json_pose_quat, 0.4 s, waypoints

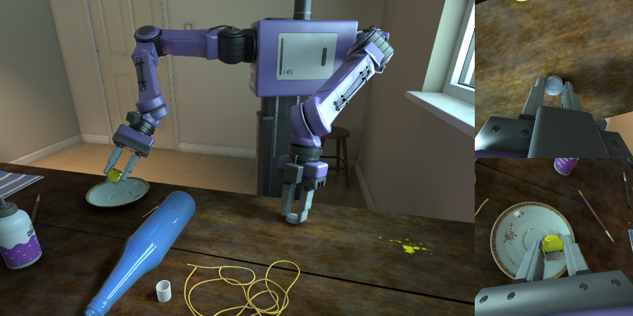R 412 -576 59, 60 -42 -68, -7 -88 48, 33. L 578 -149 22, 17 -14 -97, -73 -68 -3, 30. Camera 1078 -325 375, -92 9 -39, 10 100 0
{"right": {"position": [0.412, -0.576, 0.059], "rotation": [0.245, 0.915, 0.047, 0.317], "gripper": 0.033}, "left": {"position": [0.578, -0.149, 0.022], "rotation": [0.029, 0.910, -0.399, 0.109], "gripper": 0.030}}

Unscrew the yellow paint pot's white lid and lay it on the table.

{"right": {"position": [0.413, -0.575, 0.059], "rotation": [0.247, 0.916, 0.049, 0.312], "gripper": 0.000}, "left": {"gripper": 0.020}}
